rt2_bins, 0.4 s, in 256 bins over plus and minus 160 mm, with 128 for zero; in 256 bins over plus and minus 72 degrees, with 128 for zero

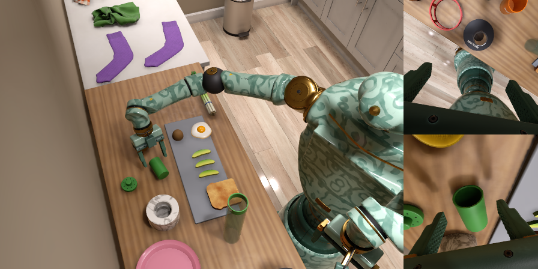R 462 -538 55, 6 42 -91, -99 13 0, 74. L 391 132 365, 0 0 -100, 0 -100 0, 110. Base. Camera 799 119 1196, -39 -44 -81, -76 65 1

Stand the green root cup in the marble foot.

0 128 128 106 128 128 128 83 128 128 128 128 128 128 0 128 128 128
